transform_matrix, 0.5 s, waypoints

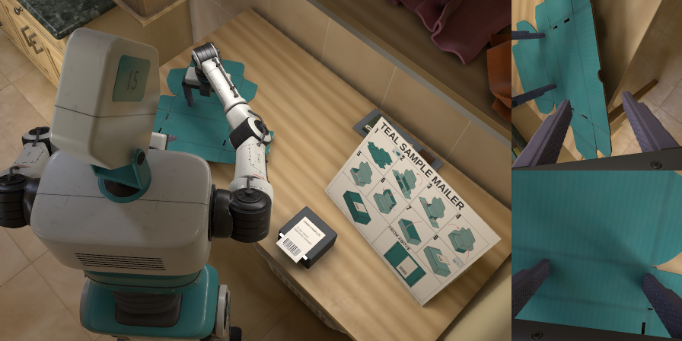R 609 -91 16, 7 -1 -100, -15 -99 0, 128. L 371 1 113, 61 -10 -78, -77 12 -62, 70. Base. Camera -417 -262 1430, 49 1 -87, 6 -100 2
right matrix: 0.986 -0.151 0.074 0.609 -0.151 -0.988 -0.011 -0.091 0.075 0.000 -0.997 0.016; gripper: 0.128
left matrix: -0.158 -0.773 0.615 0.371 -0.987 0.124 -0.099 0.001 0.000 -0.623 -0.782 0.113; gripper: 0.070
base: 0.000 0.000 0.000

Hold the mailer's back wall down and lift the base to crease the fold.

right matrix: 0.986 -0.148 0.071 0.608 -0.148 -0.989 -0.009 -0.091 0.072 -0.002 -0.997 0.003
left matrix: -0.156 -0.836 0.526 0.360 -0.988 0.131 -0.085 0.003 0.002 -0.532 -0.846 0.034; gripper: 0.000
